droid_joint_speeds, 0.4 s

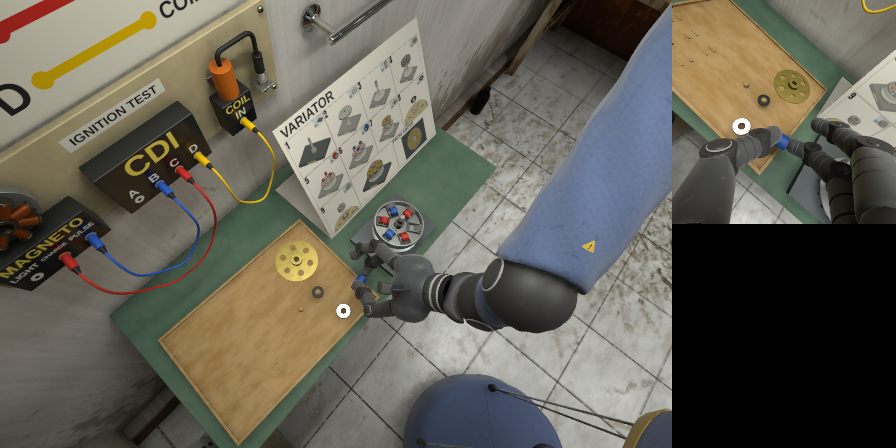R joints 117 22 -125 133 -59 -37 -112, 689 -30 90, 62 13 -77, 51 -82 27, 22, tips 0 -15 176, 15 45 179, -15 14 176. Torso joints 580. Base. Camera 643 141 750, 22 -32 -92, -77 -64 4

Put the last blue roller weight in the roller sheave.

[0.30, 0.56, 0.05, -0.04, 0.09, 0.91, -1.06, 0.96, 0.000, 0.000, 0.000, 0.000, 0.000, 0.000, 0.000, 0.000, 0.000, -0.001, 0.000, 0.000, 0.002]
